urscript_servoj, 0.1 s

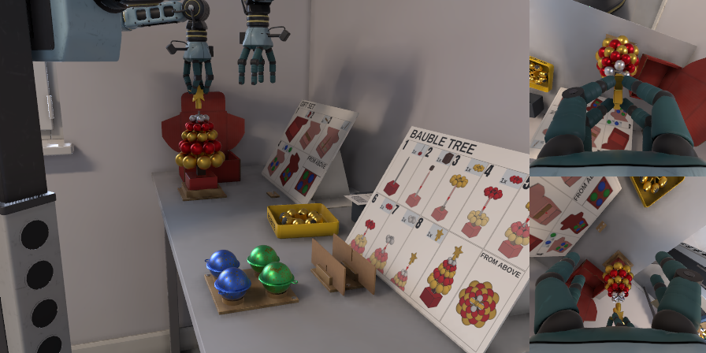R joints 96 51 -94 97 -86 90 41, 500 -233 1111, 0 0 -100, -100 -9 0, 100, tips 19 -58 131, 19 58 131, -19 58 131, -19 -58 131. L joints 81 5 -81 75 -101 96 132, 483 -40 1077, 0 0 -100, 45 89 0, 5, tips 19 12 130, 19 -9 130, -19 -11 130, -19 10 130. Torso joints 824. Base. Camera -596 -904 1168, 83 49 -25, 51 -86 0
servoj([1.6827, 0.8881, -1.6484, 1.6904, -1.4991, 1.5698, 0.7134]) # right
rq_move(27) # right
set_thumb([0.019, -0.058, 0.131]) # right
set_index([0.019, 0.058, 0.131]) # right
set_middle([-0.019, 0.058, 0.131]) # right
set_ring([-0.019, -0.058, 0.131]) # right
servoj([1.4147, 0.0904, -1.4071, 1.3088, -1.7604, 1.6723, 2.3025]) # left
rq_move(243) # left
set_thumb([0.019, 0.012, 0.130]) # left
set_index([0.019, -0.009, 0.130]) # left
set_middle([-0.019, -0.011, 0.130]) # left
set_ring([-0.019, 0.010, 0.130]) # left
set_torso([0.824])
set_base([0.000, 0.000, 0.0000])

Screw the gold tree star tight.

rq_move(26) # right
set_ring([-0.019, -0.057, 0.131]) # right
servoj([1.4124, 0.0874, -1.4094, 1.3055, -1.7625, 1.6692, 2.3022]) # left
rq_move(255) # left
set_thumb([0.019, -0.011, 0.118]) # left
set_index([0.019, 0.028, 0.101]) # left
set_middle([-0.019, 0.029, 0.098]) # left
set_ring([-0.019, -0.029, 0.099]) # left
set_base([0.000, 0.000, 0.0001])
